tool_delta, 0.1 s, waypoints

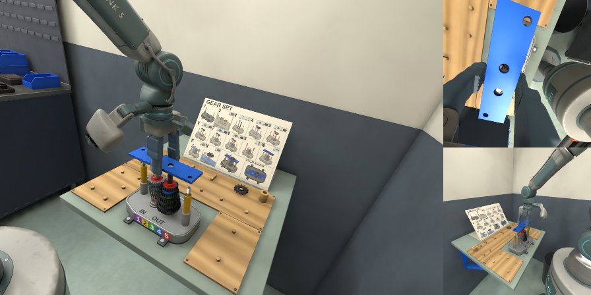R -120 318 454, 1 100 -1, -44 0 -90, 55. Base. Camera 503, 7 45 89, 99 -16 0

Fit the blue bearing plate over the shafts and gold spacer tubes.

R500500507499500500488 B500500500
